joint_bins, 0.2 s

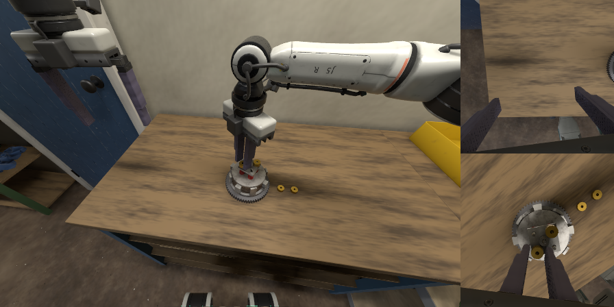R joints 104 18 -95 93 -77 89 -52, 446 -38 121, 0 0 -100, -82 -58 0, 26. L joints 139 42 -125 90 -56 93 -143, 463 270 252, 0 0 -100, 0 -100 0, 128. Torso joints 305. Base. Head 0 46. Camera 151 0 456, 70 0 -72, 0 -100 0

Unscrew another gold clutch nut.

132 126 123 127 131 126 218 53 128 128 128 128 128 128 128 255 128 128 128 128 128 128
